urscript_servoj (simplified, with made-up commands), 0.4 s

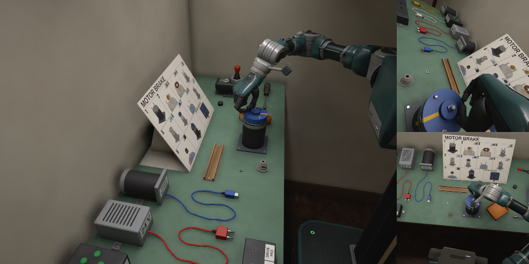R joints 84 49 -75 117 76 -67 26, 499 -43 143, -1 1 -100, 72 69 0, 0, tips 17 36 106, 19 57 108, 6 43 69, -10 41 61, -22 40 55. Torso joints 615. Base. Camera 422 813 682, 24 -77 -59, -96 -26 -4
servoj([1.4731, 0.8509, -1.3163, 2.0457, 1.3298, -1.1717, 0.4524])
rq_move(255)
set_thumb([0.017, 0.036, 0.106])
set_index([0.019, 0.057, 0.108])
set_middle([0.006, 0.043, 0.069])
set_ring([-0.010, 0.041, 0.061])
set_little([-0.022, 0.040, 0.055])
set_torso([0.615])
set_base([0.000, 0.000, 0.0000])

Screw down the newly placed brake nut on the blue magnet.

servoj([1.4384, 0.8319, -1.2731, 1.9103, 1.6203, -1.1486, -0.1026])
rq_move(249)
set_thumb([0.017, 0.034, 0.106])
set_index([0.018, 0.059, 0.108])
set_middle([0.006, 0.043, 0.070])
set_ring([-0.010, 0.040, 0.062])
set_little([-0.021, 0.040, 0.056])
set_base([0.000, 0.000, 0.0006])
